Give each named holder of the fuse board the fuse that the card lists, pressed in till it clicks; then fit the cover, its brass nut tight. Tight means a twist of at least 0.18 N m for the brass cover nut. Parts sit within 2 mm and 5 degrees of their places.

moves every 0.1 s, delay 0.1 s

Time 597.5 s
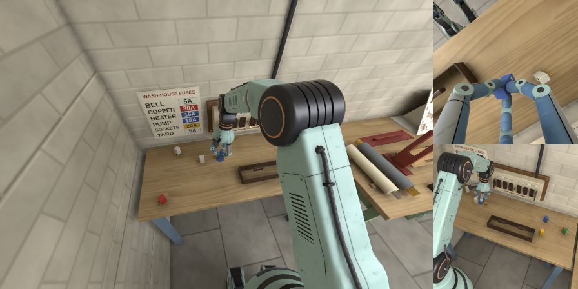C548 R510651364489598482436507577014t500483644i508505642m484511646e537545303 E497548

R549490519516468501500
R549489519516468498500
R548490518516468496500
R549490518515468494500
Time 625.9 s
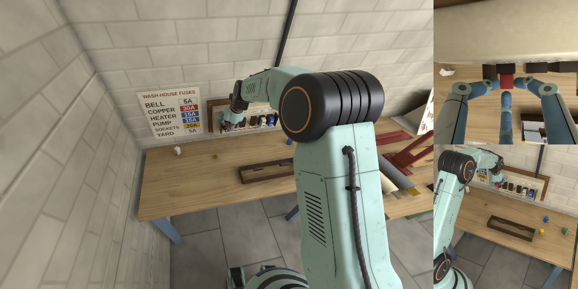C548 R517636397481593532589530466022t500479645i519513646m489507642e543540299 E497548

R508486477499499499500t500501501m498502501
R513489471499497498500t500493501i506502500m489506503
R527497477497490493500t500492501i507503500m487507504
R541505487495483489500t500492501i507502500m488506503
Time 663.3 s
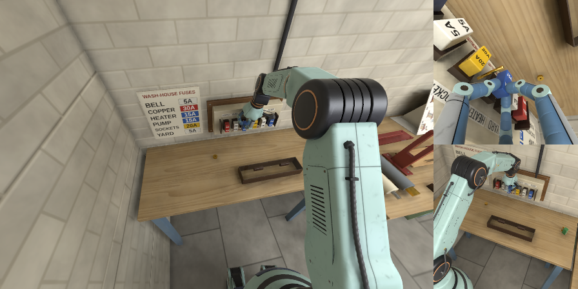C548 R539638400483596522422501438013t500482645i506504641m485509645e552546305 E497548

R498501507504500501500
R498502508506500501500
R498501509507500501500
R498501510507500501500
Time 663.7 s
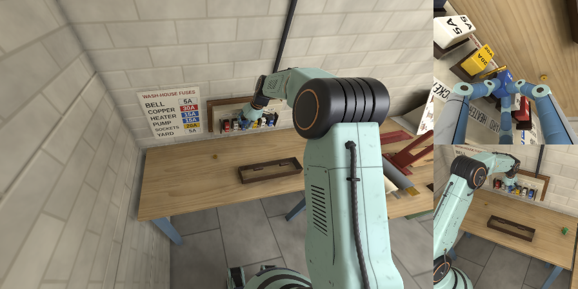C548 R539638402482595527422503438013t500482645i507505641m485509645e552545306 E497548

R498502509506500501500t500529481i485490489m528471472
R498501507505500501500t500526484i477486480m533480473
hold
R498501505498500500500
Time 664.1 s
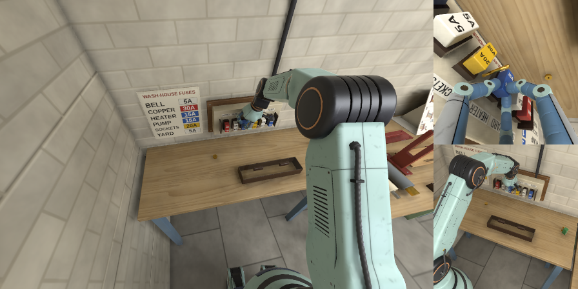C548 R539638403481593533422506438014t500482645i508505641m486510645e552544304 E497548

R499500503495500499500
R499499500495500499500
R499499498495500499500
hold
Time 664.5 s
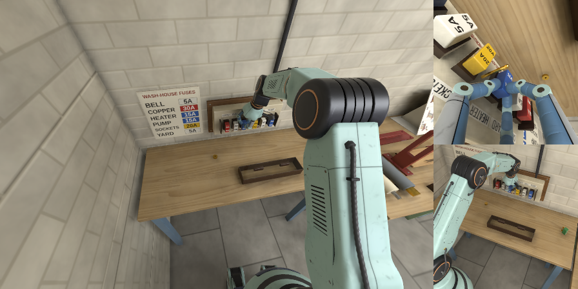C549 R539638402483595526421502438013t500482645i507504641m487511645e552545305 E497548

hold
R499499498500499500500
hold
Ri478487482
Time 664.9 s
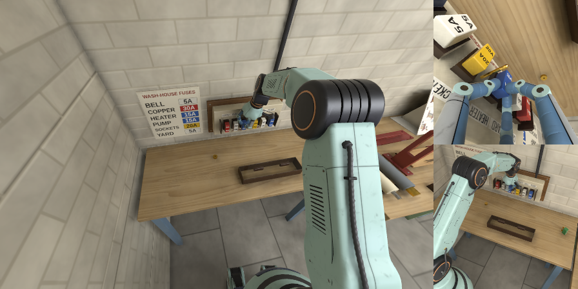C549 R539638402483596524422502438013t500482645i506504640m487510645e552546306 E497548

Rt500521489i483490487m525483482
Rt500507497i494496496m509494495
Rt500499500i501501500m499500500
Rt500497500i503502500m498501500
R500500499t500497499i503502500m497502500
Rt500499499
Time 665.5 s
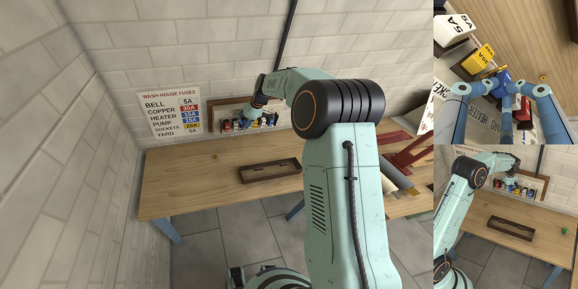C548 R539638402483596524422502438018t500478646i508505641m485511645e552546306 E497548

R500500500m499501500
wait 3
R501497499
R502493496
R503488492i504502501m498500500
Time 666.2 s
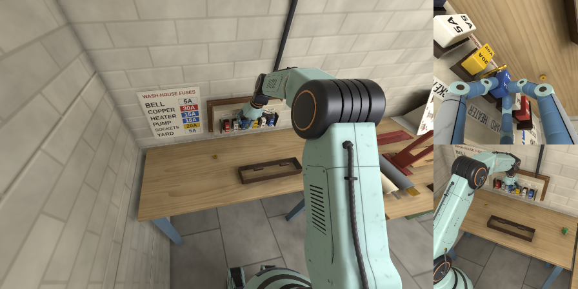C548 R539637402483596524422502438021t500477645i509506641m483513645e552546305 E497548

R504485488t500499501i508504503m497500500
R506485479499501500500t500498501i510505504m496500501
R508489471499503500500t500498501i508505504
R511496470497511502500t500498501i506503503m497500501
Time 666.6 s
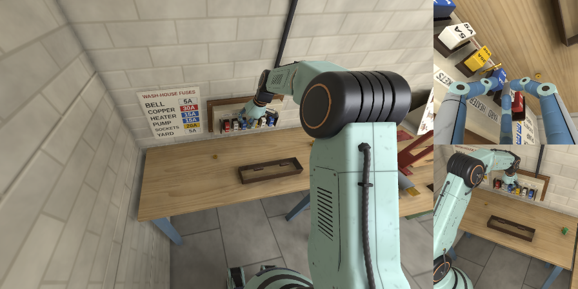C548 R541632396483596524422501438027t500477645i516509643m481512645e553540300 E497548

R514503473494521503500
R516510479491530504500i502501501
R517514483490535504500
R518516484490538504500
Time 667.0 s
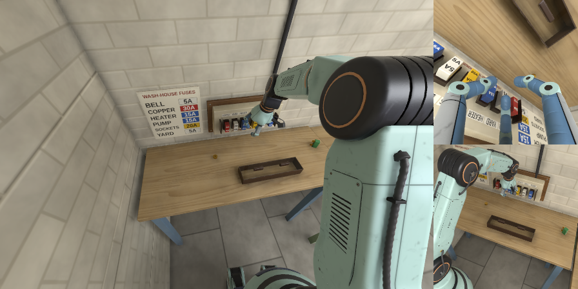C548 R547632384486597521407494463034t500475646i521512646m478512646e554533293 E497548

R519516483490538503500
R519516483490538502500
R519516484491539502500
R518516484492539501500
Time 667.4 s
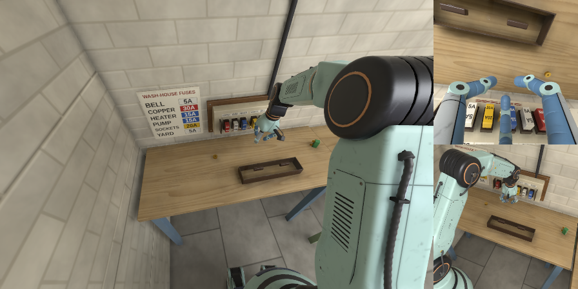C548 R555639376491599514403488521034t500475646i521512646m478512646e556533293 E497548

R518516483493539501500t500493500i506504500m494504500
R519516483493539500500t500482500i516510500m484510500
R519515483493539499500t500471500i526515500m475515500
R518516484494538499500t500465500i532518500m469518500
